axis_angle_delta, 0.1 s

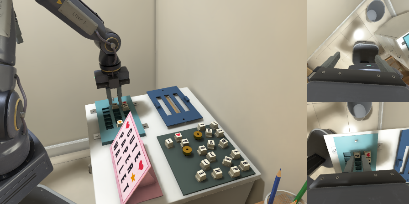R 425 -241 768, 0 0 -100, 71 -71 0, 23. L 368 168 958, 0 0 -100, 0 -100 0, 110. Base. Camera -94 -667 1226, 72 37 -58, 46 -89 -1

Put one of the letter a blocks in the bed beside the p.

right position: -0.3 -4.1 2.6; rotation: 0.02 0.03 1.00 7.2
left position: 0.0 0.0 0.0; rotation: 0.28 -0.94 0.19 0.1
base: 0.0 0.0 0.0
